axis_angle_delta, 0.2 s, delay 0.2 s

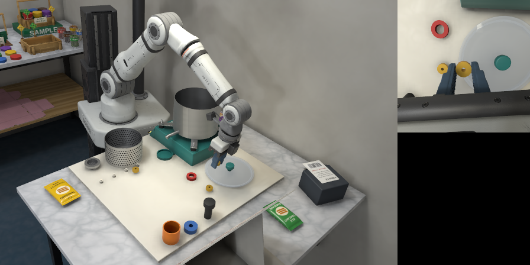R 595 160 98, -19 -7 -98, -34 94 0, 24. Base. Camera 1400 -464 872, -70 46 -55, 50 86 9

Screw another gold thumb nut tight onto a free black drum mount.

position: -8.6 -1.4 3.5; rotation: -0.02 0.03 -1.00 7.4; gripper: 1.8
